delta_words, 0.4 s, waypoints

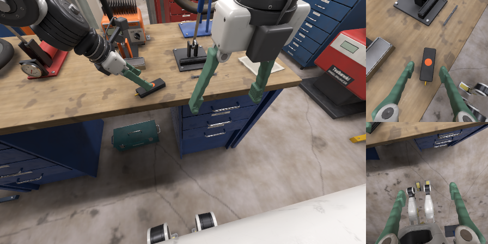R 91 210 197, 0 100 0, 98 0 21, 124. L -155 325 410, 37 85 38, 61 9 -79, 73. Camera 1253, 0 83 56, 100 0 0

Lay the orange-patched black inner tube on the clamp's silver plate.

R right 0 L down 42 near 1 tipnear 5 tipright 1
